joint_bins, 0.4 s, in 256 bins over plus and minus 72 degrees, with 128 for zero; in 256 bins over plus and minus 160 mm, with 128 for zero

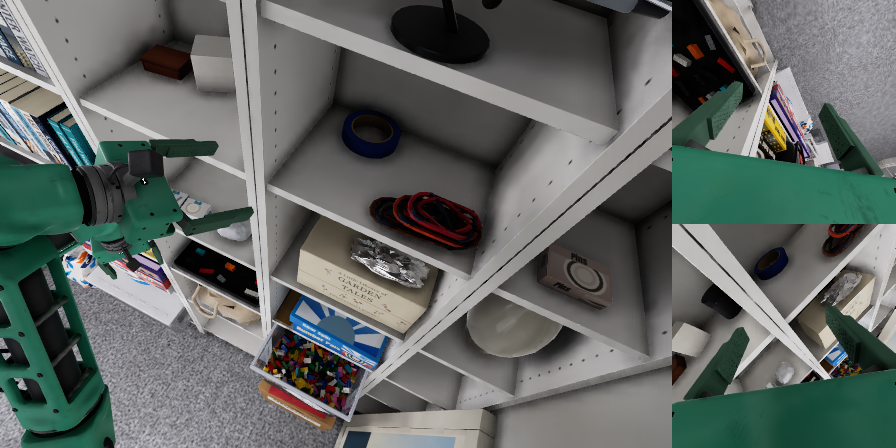R joints -35 -22 41 130 -13 -119 -99, 408 -188 1480, 82 -40 -40, -51 -83 -23, 104. L joints -14 -18 28 79 35 -108 100, 378 139 973, 0 0 -100, -78 63 0, 104. Torso joints 581. Base. Camera 156 -420 1857, 57 14 -81, 41 -90 14

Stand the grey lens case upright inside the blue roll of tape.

129 136 131 126 122 133 96 255 128 128 128 128 128 128 128 255 129 128 128 128
